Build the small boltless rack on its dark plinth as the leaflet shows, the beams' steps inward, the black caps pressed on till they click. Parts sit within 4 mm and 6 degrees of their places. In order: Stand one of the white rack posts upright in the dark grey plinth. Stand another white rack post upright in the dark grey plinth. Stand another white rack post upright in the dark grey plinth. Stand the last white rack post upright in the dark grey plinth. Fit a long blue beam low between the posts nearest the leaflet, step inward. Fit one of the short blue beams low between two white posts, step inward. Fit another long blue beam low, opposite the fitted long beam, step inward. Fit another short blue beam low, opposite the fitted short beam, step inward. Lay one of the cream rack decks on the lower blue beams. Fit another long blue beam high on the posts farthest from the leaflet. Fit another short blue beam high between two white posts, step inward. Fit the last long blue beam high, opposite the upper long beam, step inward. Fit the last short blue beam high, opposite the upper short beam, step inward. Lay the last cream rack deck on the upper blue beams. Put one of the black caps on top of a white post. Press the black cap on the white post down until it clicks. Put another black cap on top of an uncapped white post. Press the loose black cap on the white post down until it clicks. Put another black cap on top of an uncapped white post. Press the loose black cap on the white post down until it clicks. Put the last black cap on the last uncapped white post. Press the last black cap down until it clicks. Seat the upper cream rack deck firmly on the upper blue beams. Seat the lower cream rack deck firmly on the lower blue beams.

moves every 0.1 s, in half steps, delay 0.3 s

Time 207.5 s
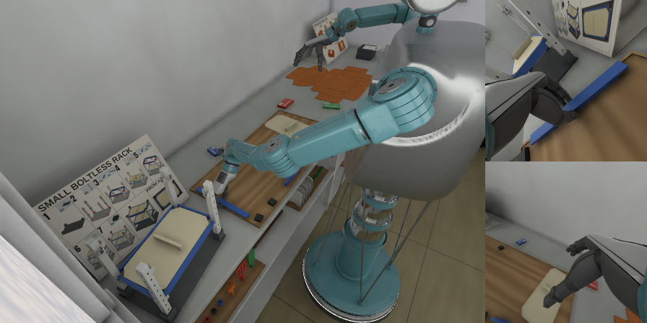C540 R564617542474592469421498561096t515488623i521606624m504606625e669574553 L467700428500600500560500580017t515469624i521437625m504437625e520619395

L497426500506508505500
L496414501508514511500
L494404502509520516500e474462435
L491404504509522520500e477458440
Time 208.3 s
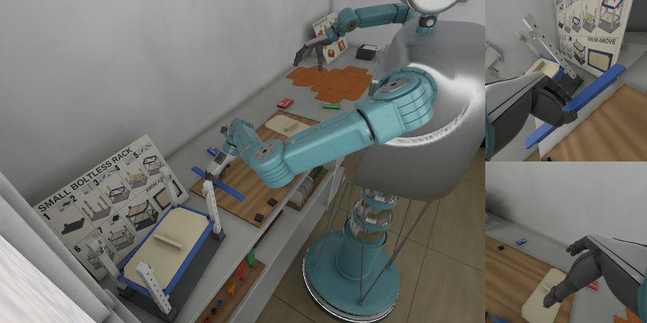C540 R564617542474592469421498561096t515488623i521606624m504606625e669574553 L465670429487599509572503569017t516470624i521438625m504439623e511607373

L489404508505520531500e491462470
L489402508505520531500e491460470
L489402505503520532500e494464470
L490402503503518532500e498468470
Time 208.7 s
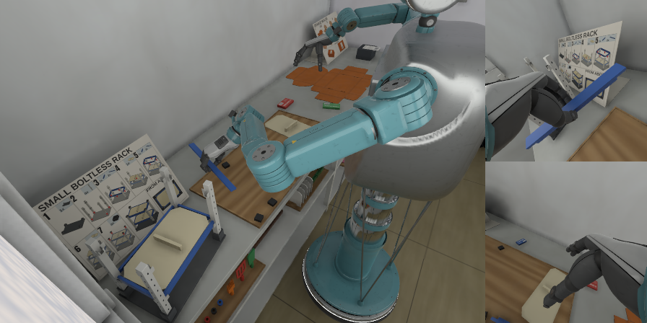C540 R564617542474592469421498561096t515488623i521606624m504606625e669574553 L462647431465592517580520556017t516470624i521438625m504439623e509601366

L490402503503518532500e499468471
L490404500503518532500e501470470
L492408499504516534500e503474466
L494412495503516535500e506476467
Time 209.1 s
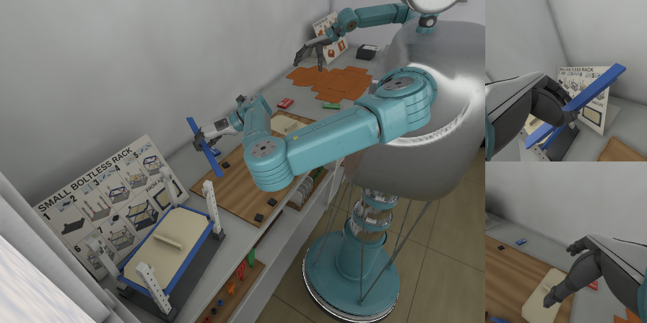C540 R564617542474592469421498561096t515488623i521606624m504606625e669574553 L460629432450583524581536547017t516470624i521438625m504439623e509593359

L497418490503516535500e509478464
L500426486500514534500e511480460
L503434483501512536500
L507446478501512536500
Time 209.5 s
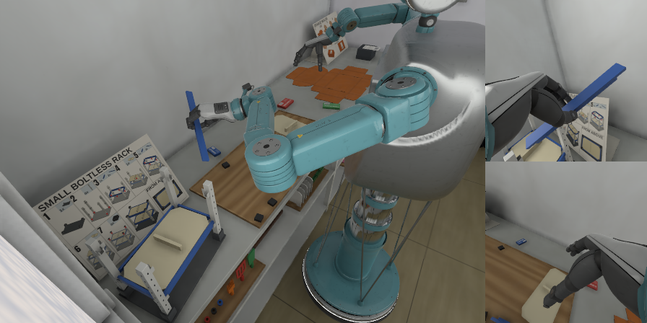C540 R564617542474592469421498561096t515488623i521606624m504606625e669574553 L458609432434568533575554538017t516470624i521438625m504439623e510588352

L509456471498512536500
L513468466497510537500
L516482464497510537500
L520498459495508535500
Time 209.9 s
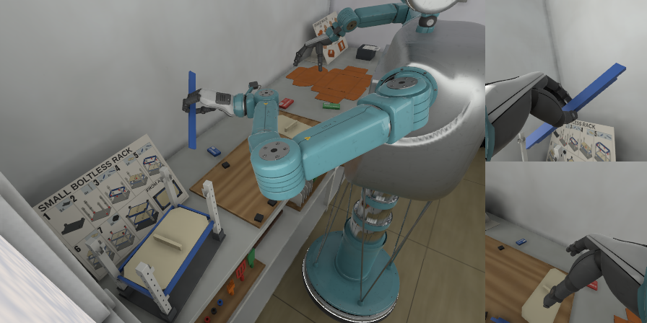C540 R564617542474592469421498561096t515488623i521606624m504606625e669574553 L458595428423549539562572532017t516470624i521438625m504439623e514586343

L525510455493508535500
L528526453489506537500
L529542450488504535500
L527558452485504535500
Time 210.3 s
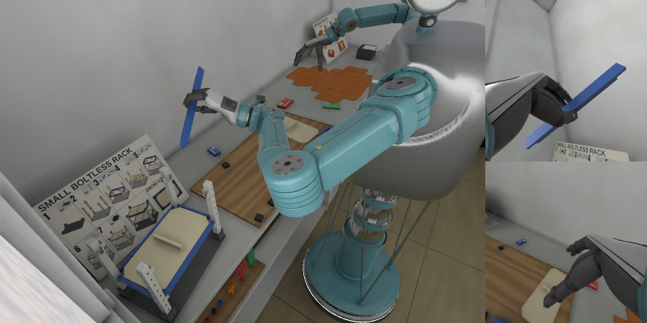C540 R564617542474592469421498561096t515488623i521606624m504606625e669574553 L462592420415530543543587525017t516470624i521438625m504439623e520587333

L526568457483504534500
L522572465482502530500e506516498
L518570473481502525500e499516506
L513560481483502522500
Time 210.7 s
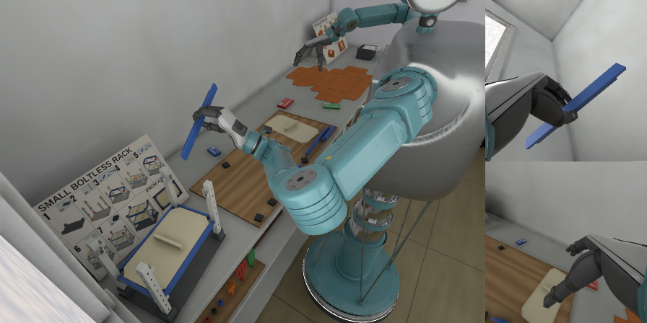C540 R564617542474592469421498561096t515488623i521606624m504606625e669574553 L467601410411512544520597515017t516470624i521438625m504439623e525590328

L508550487486500515500
L503528493491500509500
hold
hold
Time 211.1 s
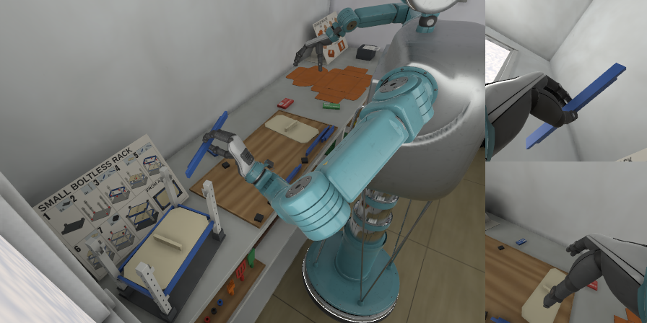C540 R564617542474592469421498561096t515488623i521606624m504606625e669574553 L471614405411502545503600502017t516470624i521438625m504439623e525594329

L500498500
hold
hold
hold
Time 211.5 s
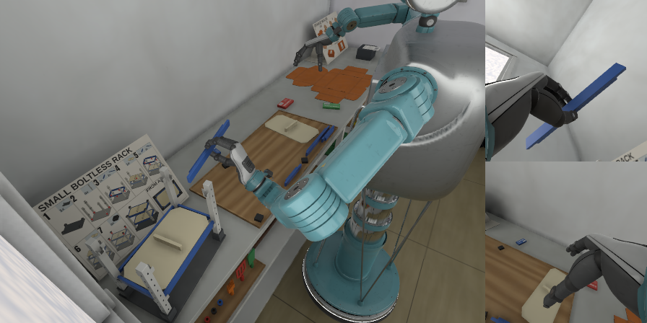C540 R564617542474592469421498561096t515488623i521606624m504606625e669574553 L471616404411501545501600500017t516470624i521438625m504439623e525594330

B501508500
B503523500
B505538500
B507549501
B508555501
B507554501
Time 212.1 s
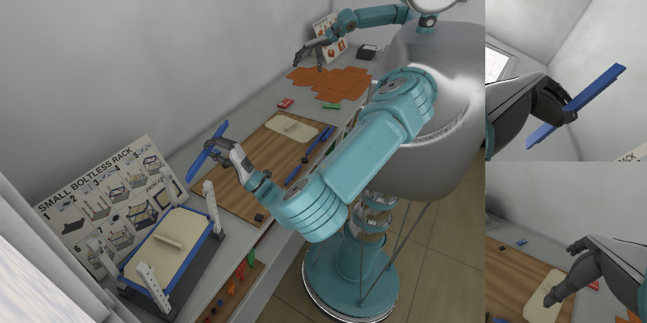C540 R561618538474591469421498561096t515488623i521606624m504606625e664574546 L468616400411501545500600499017t516470624i521438625m504439623e520594322

B506547500
B505535500
B503520500
hold
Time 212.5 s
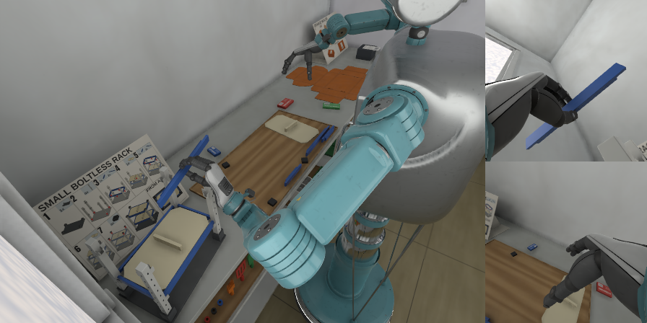C540 R546617518475592469421498561096t515488623i521606624m504606625e649574527 L453616380411501545501600500017t516470624i521438625m504439623e506594304

hold
hold
hold
hold
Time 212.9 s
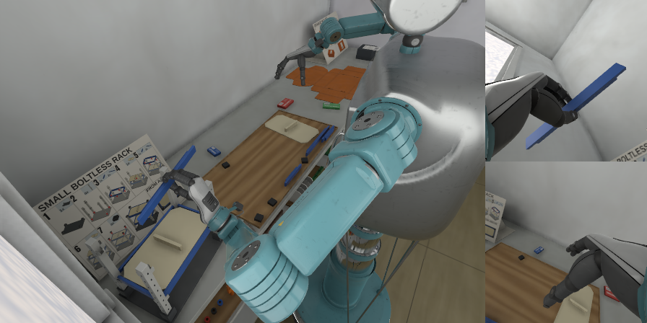C540 R542617512474592469421498561096t515488623i521606624m504606625e646574523 L449616374411501545501600500017t516470624i521438625m504439623e503594299

hold
hold
hold
hold
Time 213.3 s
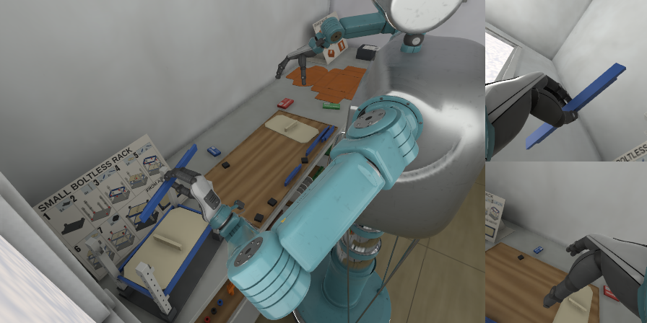C540 R542617512474592469421498561096t515488623i521606624m504606625e646574523 L449616374411501545501600500017t516470624i521438625m504439623e503594300

L506510488506502498500
L513522476510502497500
L514534454506504498500
L511542436496508501500
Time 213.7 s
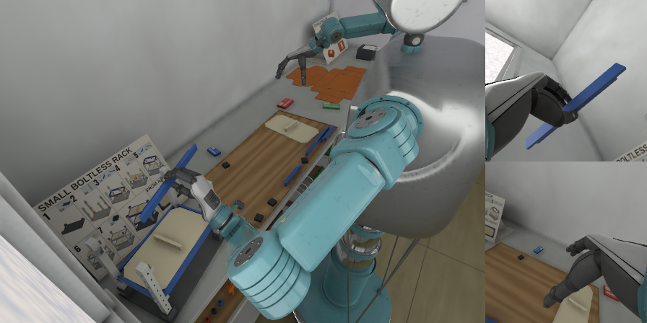C540 R542617512474592469421498561096t515488623i521606624m504606625e646574523 L449616374411501545501600500017t516470624i521438625m504439623e503594299

L506538432487510502500
L504530443482508503500
L501528467487506502500
L501526487494502502500
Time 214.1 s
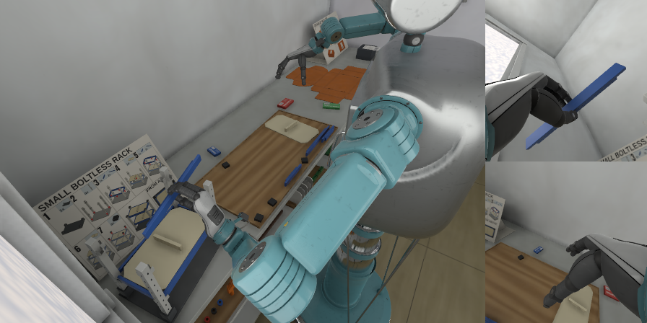C540 R542617512474592469421498561096t515488623i521606624m504606625e646574523 L452625362413501550501600500017t516470624i521438625m504439623e507594296

L499518498
L500510500
hold
L500502500497500500500
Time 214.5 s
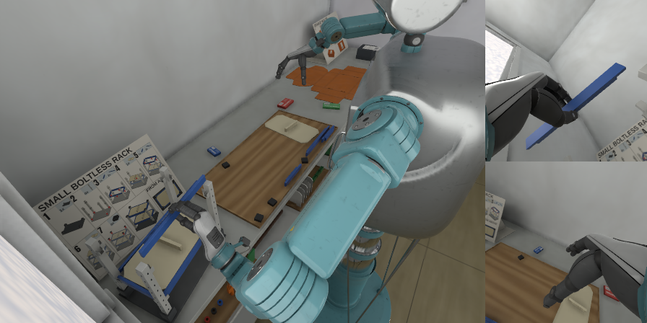C540 R542617512474592469421498561096t515488623i521606624m504606625e646574523 L452630358414503552500600493017t516470624i521438625m504439623e508594295

hold
L499500498500500500500
hold
L500500500
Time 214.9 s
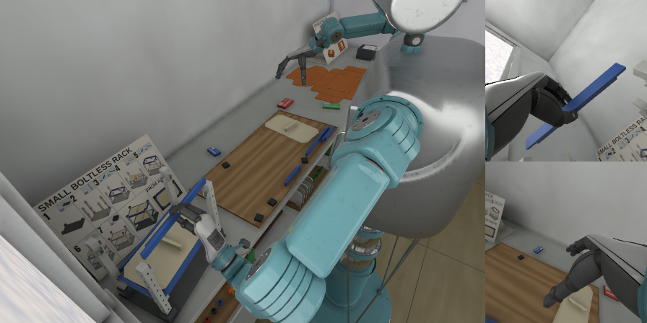C540 R542617512474592469421498561096t515488623i521606624m504606625e646574523 L452631358414504552500600492017t516470624i521438625m504439623e508594295

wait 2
L499502498499500498500
L495504496496500498500
L496512498491500501500
L500518500486500505500
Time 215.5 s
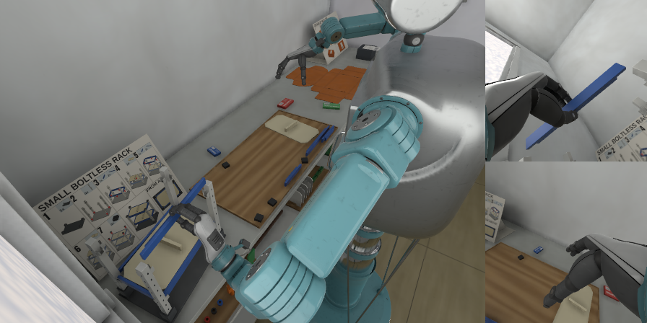C540 R542617512474592469421498561096t515488623i521606624m504606625e646574523 L452631358414504551500600493017t516470624i521438625m504439623e508594295

L503516505489500505500
L505510507493500505500
L502508506500500500500
L502510503505500497500
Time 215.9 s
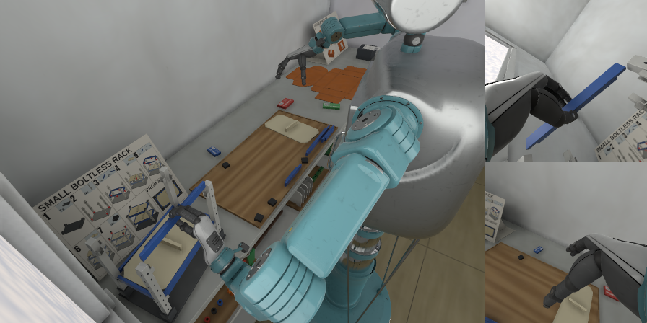C540 R542617512474592469421498561096t515488623i521606624m504606625e646574523 L451633357414506551499599486017t516470624i521438625m504439623e508595296

L500512500507500495500
L499514498509500496500
L499512498508500497500
L500510500505500497500
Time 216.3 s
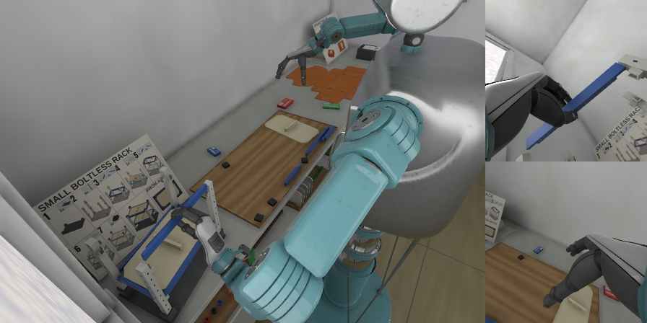C540 R542617512474592469421498561096t515488623i521606624m504606625e646574523 L452635358414506551499599487017t516470624i521438625m504439623e507597297

L499506498503500498500
hold
hold
hold
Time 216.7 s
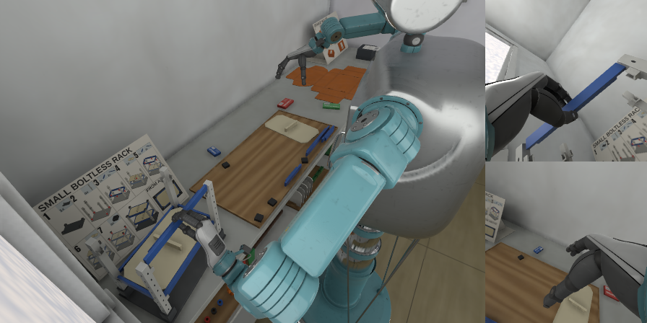C540 R542617512474592469421498561096t515488623i521606624m504606625e646574523 L452638358414506552501600491017t516470624i521438625m504439623e507599298

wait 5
L502508499505500504500
L502512499507498507500
L500514500505498507500
L500512500
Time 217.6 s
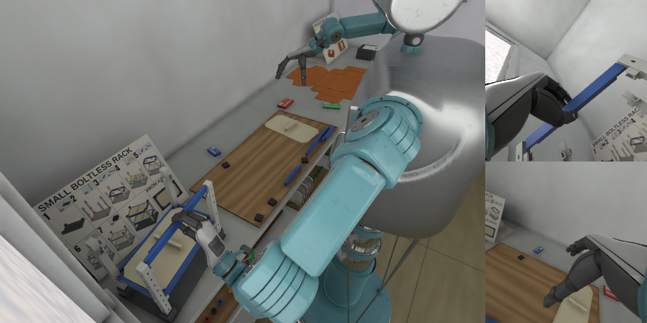C540 R542617512474592469421498561096t515488623i521606624m504606625e646574523 L452638358415505552501600492017t516470624i521438625m504439623e506600299

L500512500499500498500
L500514500
L500514500t499496501i500500501m501498504
L500510500t498495501i500500502e494504509
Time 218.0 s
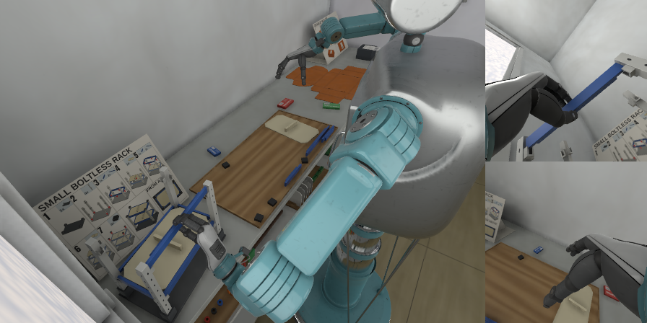C540 R542617512474592469421498561096t515488623i521606624m504606625e646574523 L452641358414501551498600495017t516470624i521438625m504439623e506603301

L500506500t497493501i501500502m501499504
Lt497491499i501502500m501500502
Lt498490497i500505498m500502500
Lt499490496i500506498m499504497
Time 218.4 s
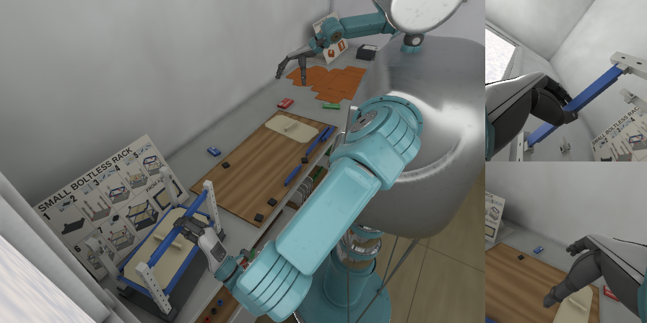C540 R542617512474592469421498561096t515488623i521606624m504606625e646574523 L452643358414501551499600495019t515470626i521436627m505436627e505604303

hold
hold
Lt502500499
Lt503500499
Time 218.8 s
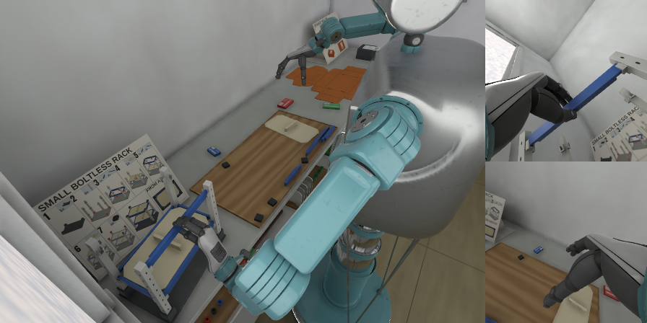C540 R542617512474592469421498561096t515488623i521606624m504606625e646574523 L452643358414502551499600495018t514468625i522435627m504436627e505605303

Lt504500498
Lt503510499i500490500m500490500
Lt502516499i500486500m500484501
Lt499518500i499486500m500484501
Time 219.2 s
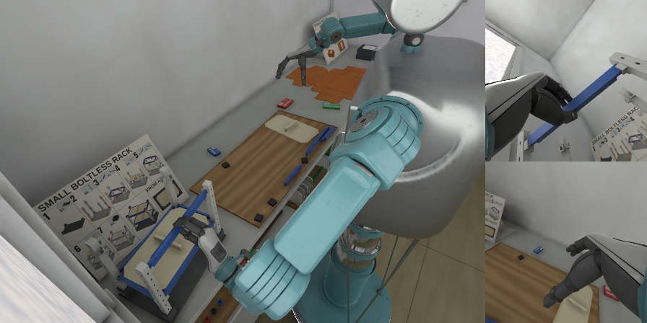C540 R542617512474592469421498561096t515488623i521606624m504606625e646574523 L452643358414502551499600495019t516471625i522437626m504437626e505605303

Lt497504501i500495500m500496500
Lt497494501i499502499m500504499
Lt498490501i500505500m500506499
Li500504499m500504499
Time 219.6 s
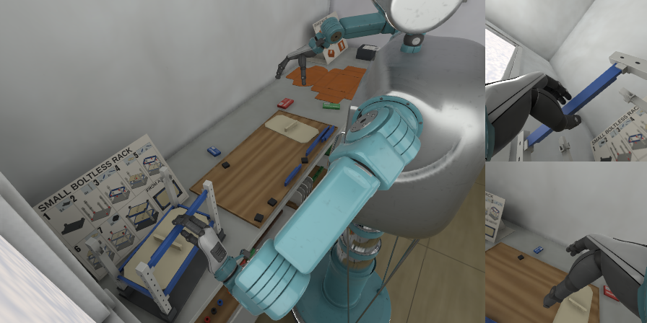C540 R542617512474592469421498561096t515488623i521606624m504606625e646574523 L452643358414502551499600495049t517487624i522423626m504422627e505605303

hold
hold
hold
L522502489
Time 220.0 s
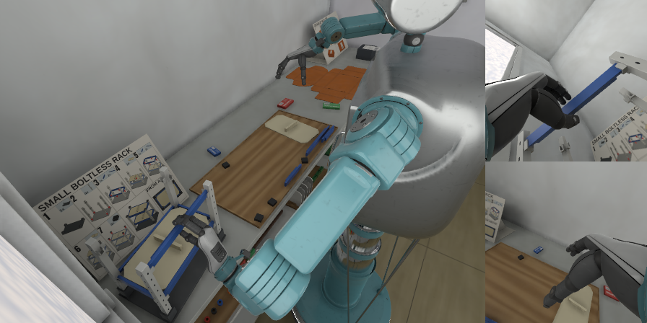C540 R542617512474592469421498561096t515488623i521606624m504606625e646574523 L452643358414502551499600495034t515477625i522429625m504428626e505605303

L546504485499500496500
L559512507501500487500e519502482
L560522543503502480500
L559532569502502479500
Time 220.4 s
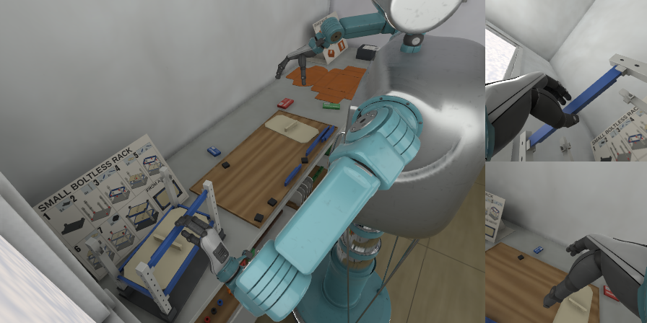C540 R542617512474592469421498561096t515488623i521606624m504606625e646574523 L456644356414503551500600494033t515477625i522429625m504428625e506604301

L558538579498502477500
L558540579494504475500
L556538576489504471500
L552534571487504468500e494516519
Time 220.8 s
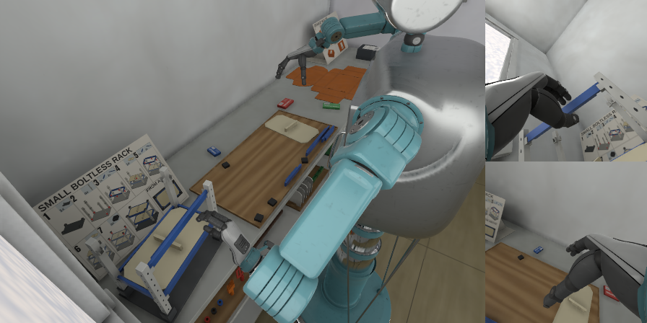C540 R542617512474592469421498561096t515488623i521606624m504606625e646574523 L469651368416515552515599495033t515477625i522429625m504428625e508609303

L552532571483506466500
L553532575483508466500
L554532577483508466500
L558532579481506467500e494530541
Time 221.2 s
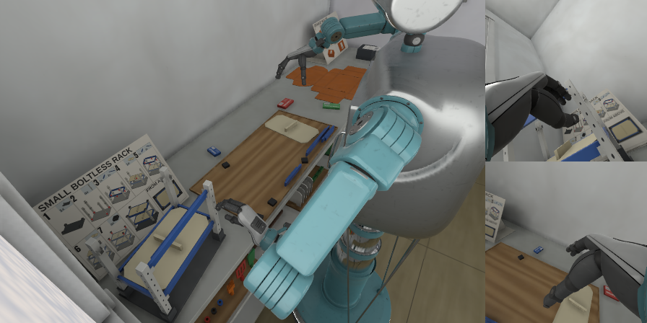C540 R542617512474592469421498561096t515488623i521606624m504606625e646574523 L481659384423539551537592486033t515477625i522429625m504428625e507614307

L561534582482506468500e494534551
L560532585482508471500e497538558
L560532585482508471500e501540563
L562530584482506471500e504540568
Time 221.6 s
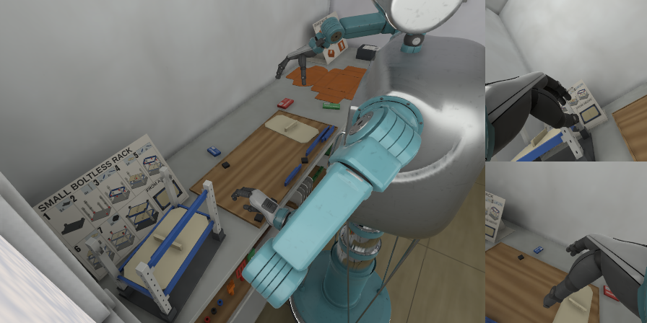C540 R542617512474592469421498561096t515488623i521606624m504606625e646574523 L493667400438562548556578473033t515477625i522429625m504428625e507620316

L562528584482506471500e509538575
L562528584482506474500e512536580
L560528585482506474500e516536584
L561528587480506475500e521532588
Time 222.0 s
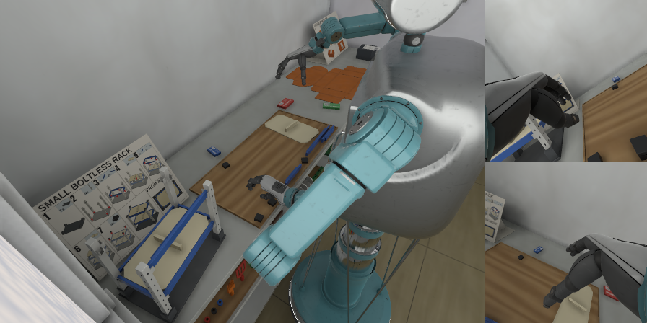C540 R542617512474592469421498561096t515488623i521606624m504606625e646574523 L508675420457581540570558459033t515477625i522429625m504428625e508628330

L563526585480506475500e526526592
L563524585478504476500e531520596
L563522585477504475500e535516598
L561522587474506474500e539510597
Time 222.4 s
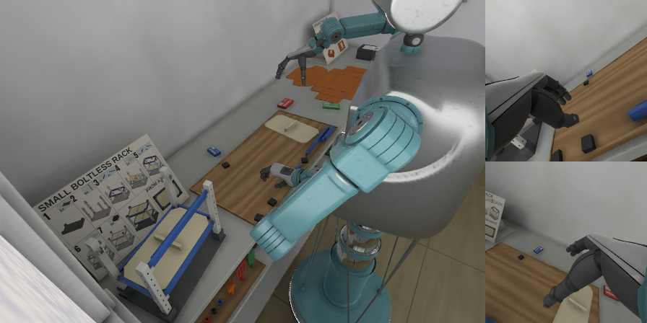C540 R542617512474592469421498561096t515488623i521606624m504606625e646574523 L520681436471591531577541450033t515477625i522429625m504428625e512635349

L558520582473504475500e543502595
L549516569475504478500e539496583
L537514552480502482500e532492566
L523510535484502487500
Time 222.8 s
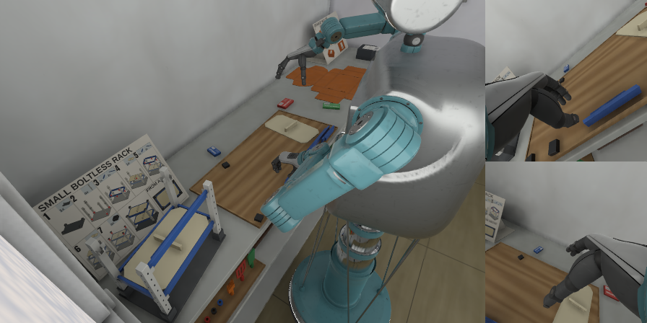C540 R542617512475592469421498561096t515488623i521606624m504606625e646574523 L534686453489598514580517443033t515477625i522429625m504428625e520637369

L515506521489500491500
L508502511494500495500
L505502507
hold
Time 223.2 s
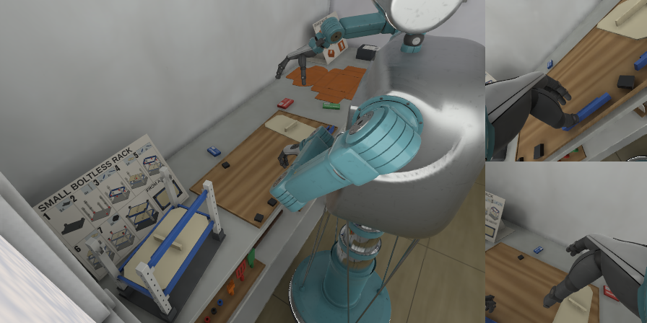C540 R542617512474592469421498561096t515488623i521606624m504606625e646574523 L540688461499600501581501441033t515477625i522429625m504428625e526636380

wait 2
Lt500494499i500504500m500505500
hold
Li499504500m500505500
Lt501500500i499500500m500501500
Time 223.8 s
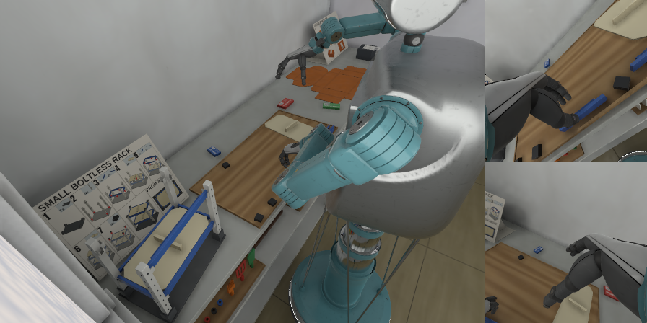C540 R542617512474592469421498561096t515488623i521606624m504606625e646574523 L541688461500600500581500441033t515477625i522429625m504429625e526636381

Lt501491498i499506499m500503499
Lt500500501i500502500m500502500
Lt500494499i500505499m500503499
Lt501485495i500510497m500507498
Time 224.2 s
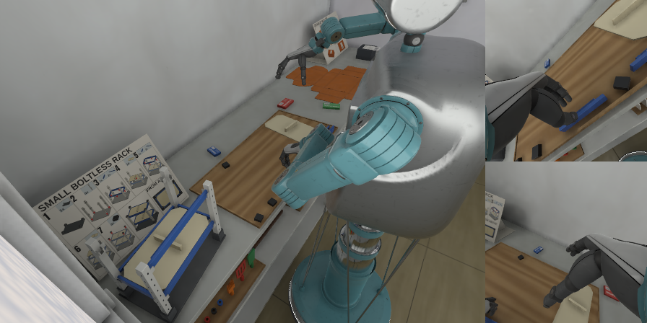C540 R542617512474592469421498561096t515488623i521606624m504606625e646574523 L541688461500600500581500441024t515472624i521432625m504434625e526636381

L500508500t500502500i500500501m501500500
L502526499m500498501
L502538499
L502542499
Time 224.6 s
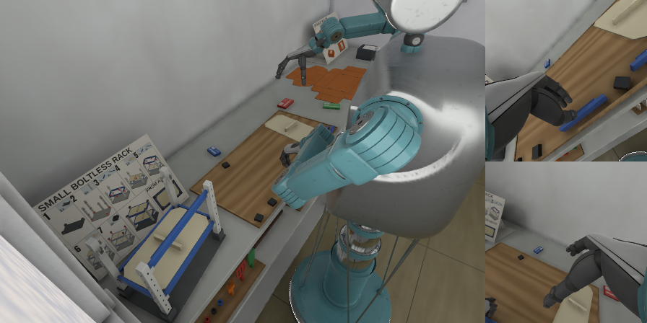C540 R542617512474592469421498561096t515488623i521606624m504606625e646574523 L541688461500600500581500441006t516461622i521441623m504439624e527636381

L500536500i500499500
L500528500
L501518502
hold
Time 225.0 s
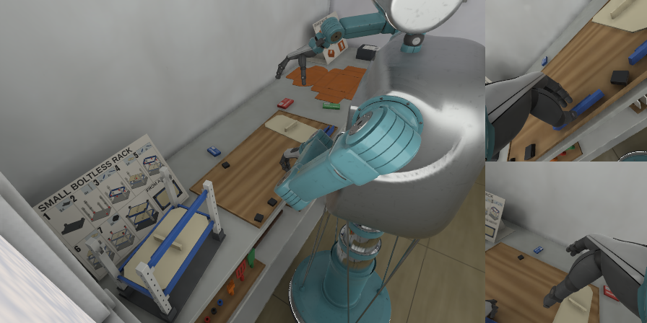C540 R542617512474592469421498561096t515488623i521606624m504606625e646574523 L541696461500600500581500441020t515470624i521436626m504435625e529637381

L500502500
hold
hold
hold
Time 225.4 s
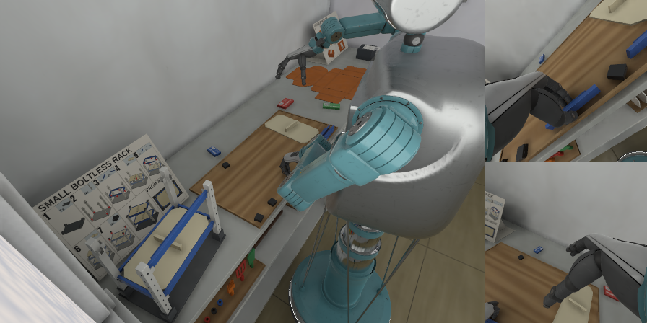C540 R542617512474592469421498561096t515488623i521606624m504606625e646574523 L541699461500600500581500441020t515471624i521435626m504435625e530638381

Lt500495500i500506500m500506500
hold
Lm500506500
hold
Lt499496500i501504499m500504499
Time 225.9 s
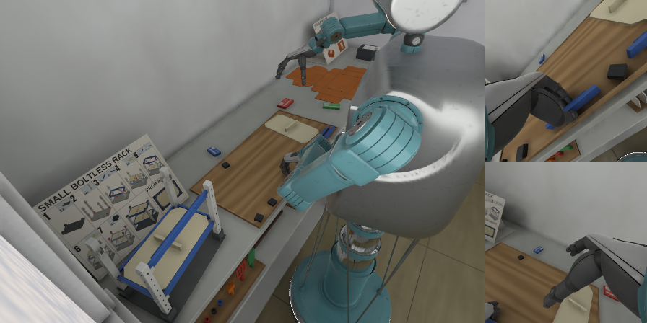C540 R542617512474592469421498561096t515488623i521606624m504606625e646574523 L541699461500600500581500441013t515468624i521440626m504440626e530638380

Lt499494500i501505498m501505499
Lt499492499i501506497m501505498
Lt499491498i500506497
L500502500t500489497i499506498m500504497
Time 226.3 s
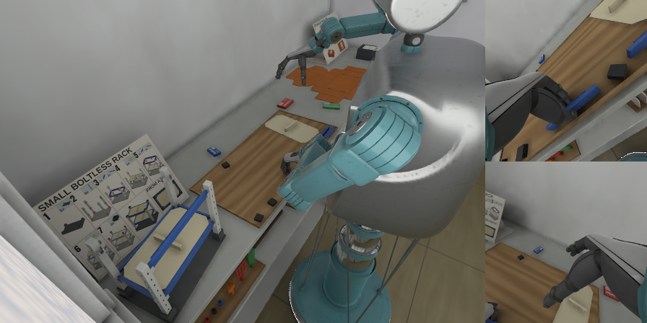C540 R542617512474592469421498561096t515488623i521606624m504606625e646574523 L541699461500600500581500441012t515468625i522441626m504441626e530638381

Lt500487495i498506499
hold
hold
L497476500
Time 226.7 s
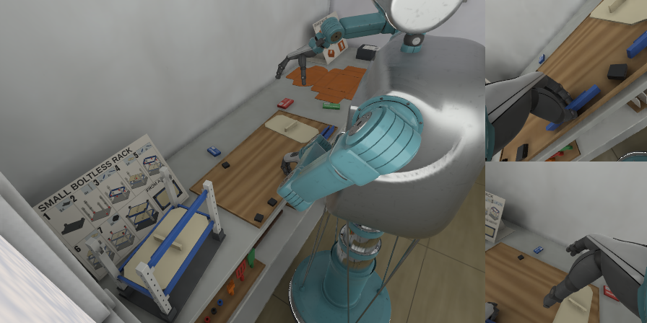C540 R542617512474592469421498561096t515488623i521606624m504606625e646574523 L541699461500600500581500441010t515467625i522442625m504442625e530638380

L494450499500498500500e478490501
L482434496499494496500e470486499
L467434491500488493500e468486493
L438444488499482491500e461486486
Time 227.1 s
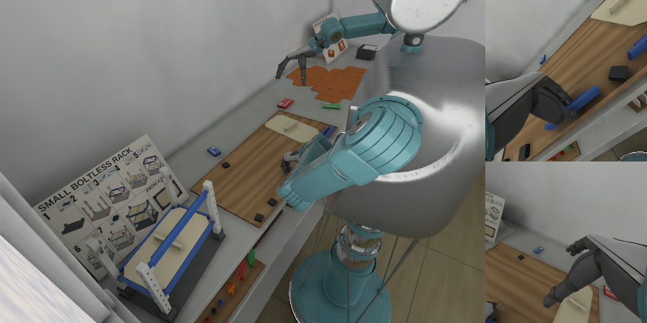C540 R542617512474592469421498561096t515488623i521606624m504606625e646574523 L540694461500600500581500441010t515467624i521441626m504441625e528637380

L412454486497478490500e456484482
L398458484495474489500e456480487
L398456481491470491500e462476495
L405452479488466494500e466474504
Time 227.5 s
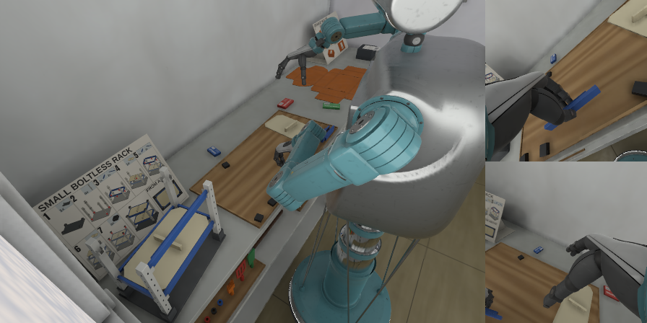C540 R542617512474592469421498561096t515488623i521606624m504606625e646574523 L529682459507600500587494451010t515467624i521441626m504441625e520634378

L408446477488464494500e470470509
L411444475487464495500e472468512
L414442472487464495500e472466515
L415442470486464498500e468462513
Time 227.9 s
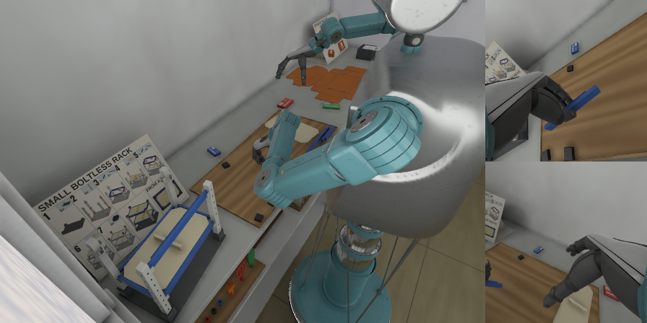C540 R542617512474592469421498561096t515488623i521606624m504606625e646574523 L508672454513599495595486474010t515467624i521441626m504441625e513629378

L413440466487464499500e454446508
L412440462488464501500e442430502
L414440458488462501500e442422497
L420440456488462501500e448420495
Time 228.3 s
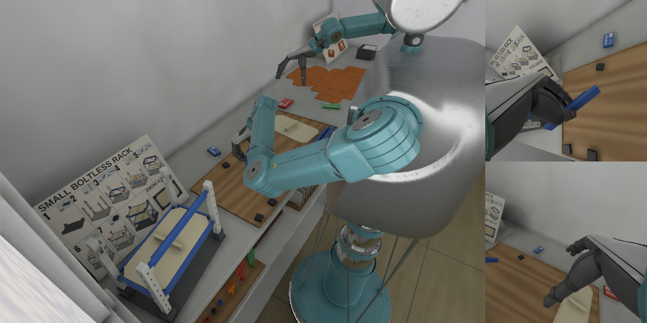C540 R542617512474592469421498561096t515488623i521606624m504606625e646574523 L490660448518598490598482501010t515467624i521441626m504441625e505620380

L426442457491462501500e455420492
L427444456491462504500e463424489
L429446452492462506500e466424490
L433448447492462506500e470424485
